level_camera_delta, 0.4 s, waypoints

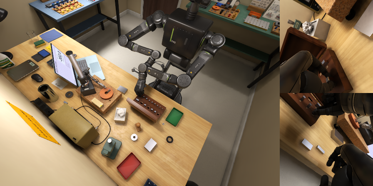R 67 908 766, -21 97 11, -65 -6 -76, 11, tips 17 28 106, 18 66 108, 6 43 74, -10 41 66, -21 39 59. L 48 907 563, 30 93 -23, 57 2 82, 1, tips 16 -35 124, 16 -57 125, 6 -45 63, -10 -43 56, -22 -42 51. Base. Camera 1712, 4 84 54, 100 -4 0

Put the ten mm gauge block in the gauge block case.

R500501500500500500499t500500500i500500500m500500500r500500500l499500499 L500500500500500500503t500502500i499498500m500500502r500500501l501501502 B500500500
